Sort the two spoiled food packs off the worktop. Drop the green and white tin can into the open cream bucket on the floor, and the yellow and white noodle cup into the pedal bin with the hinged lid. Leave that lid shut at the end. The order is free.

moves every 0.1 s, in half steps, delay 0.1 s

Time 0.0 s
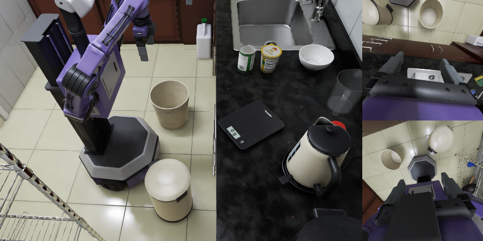C552 R459670472500600500485500401094e411647411 L505666564500600500515500599094e432646541

hold
R499506499 L507506493499502499500
R499514496501502496500 L518514482499502496500
R499530490501504493500 L540530460499506493500
R497548483503506489500 L564546436497510489500
R494560477503508486500 L580560416494514486500
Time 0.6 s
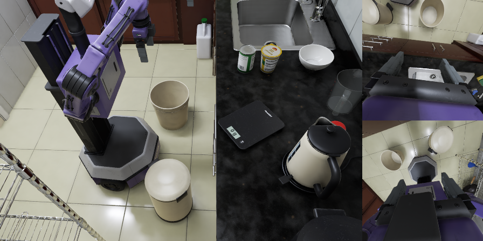C552 R458671472502600500484501401094e411648409 L507668561502600499516500599094e433646540

R493568476504510484500 L592568408494516483500e531528472
R493570476504510482500 L595570405493516482500e530524484
R491572477504510482500 L596568404493516479500e528520497
R493572476504510482500 L593564404491516477500e528518506
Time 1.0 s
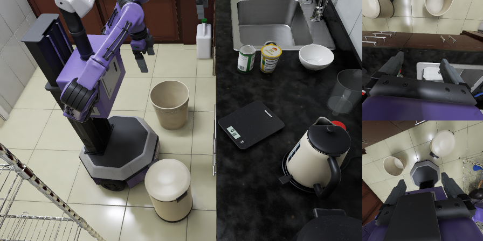C552 R458682468510599502479504402094e411653399 L521678548510599496524501597094e438651535

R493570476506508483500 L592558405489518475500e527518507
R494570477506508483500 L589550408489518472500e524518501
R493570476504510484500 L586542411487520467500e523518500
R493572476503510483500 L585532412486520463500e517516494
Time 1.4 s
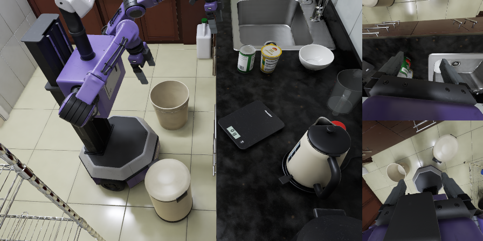C552 R457694464521598504475509404094e409660389 L536688532521597490534503594094e443654536

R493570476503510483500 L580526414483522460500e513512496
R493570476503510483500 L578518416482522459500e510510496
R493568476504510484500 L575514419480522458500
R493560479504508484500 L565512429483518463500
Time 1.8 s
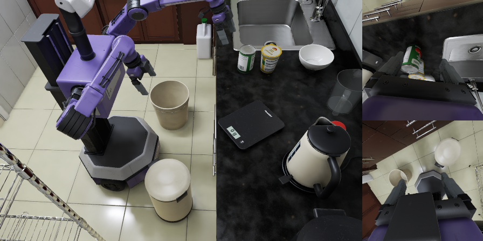C552 R456705460530595504471514405094e406666382 L549693518538590478545502589094e446657536

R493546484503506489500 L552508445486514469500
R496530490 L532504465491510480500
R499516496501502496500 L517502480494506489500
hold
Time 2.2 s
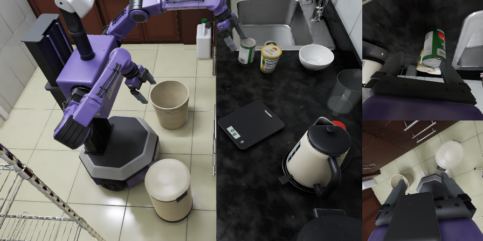C552 R455714457537593505468517407094e403671377 L558695509551580468553500585094e447659535

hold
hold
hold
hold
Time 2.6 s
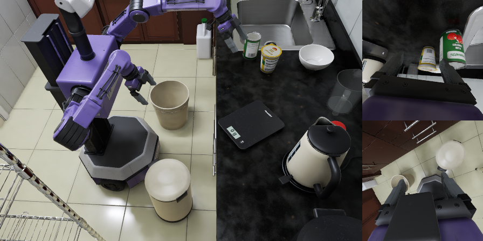C552 R455715457538592505468518407094e403672377 L560695507552578467554500584094e447659535

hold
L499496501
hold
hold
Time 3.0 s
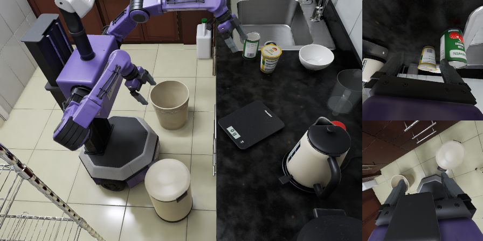C552 R455715457538592505468518407094e403672377 L559695508552578466554500584094e447659535

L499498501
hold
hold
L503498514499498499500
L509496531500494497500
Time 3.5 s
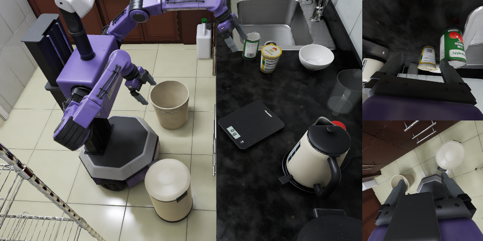C552 R455715457538592505468518407094e403672377 L559695508552578466554500584094e447659535

L520494562499488496500
L528492588497484494500
L536496603496482493500
L541502600496482493500
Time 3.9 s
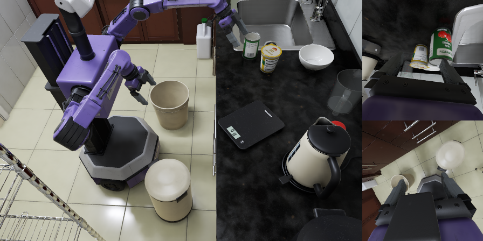C552 R455715457538592505468518407094e403672377 L562694518556577469549500587094e448658538

L547524566499486496500
L554544528500492497500
L555560496
L555564482
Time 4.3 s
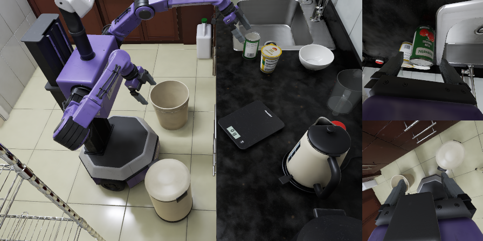C552 R455715457538592505468518407094e403672377 L570698528560575472542500591094e452661543

L551562477
L548558477
L538548482
L528534486
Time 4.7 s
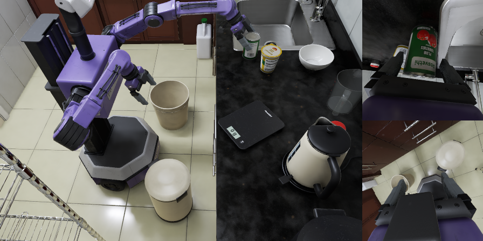C552 R455715457538592505468518407094e403672377 L578708525560575472542500591094e461672544

L516518493
hold
hold
L500500500500500500460
